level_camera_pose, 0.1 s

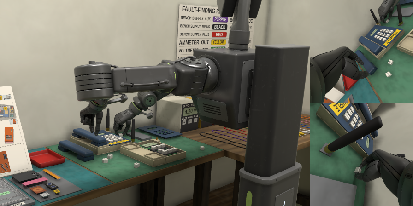R -125 510 1723, -14 94 31, -91 0 -42, 6, tips 13 26 105, 13 54 106, 5 36 62, -8 34 56, -18 33 50. L -195 409 1399, 0 100 0, 56 0 -83, 12, tips 12 -22 105, 13 -57 106, 5 -36 62, -9 -34 55, -19 -34 49. Base. Camera 526, 1 21 98, 100 -5 0
R469627681486594531409500458006t500500500i500500500m500500500r500500500l500500500 L451602600500600500556500417012t500500500i500500500m500500500r500500500l500500500 B500500500

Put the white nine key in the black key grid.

R469627681485594531409500458000t500503500i500497499m500500501r500500499 L451602600500600500555500417012t500499500i500501500l500500499
